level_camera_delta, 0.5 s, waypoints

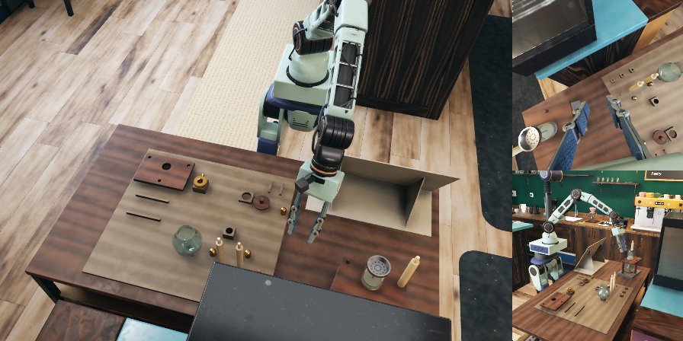R 131 962 579, -20 92 -35, -88 -1 47, 40. Base. Camera 2060, 1 78 63, 100 -1 0

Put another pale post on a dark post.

R340581543496543502500 B500500500
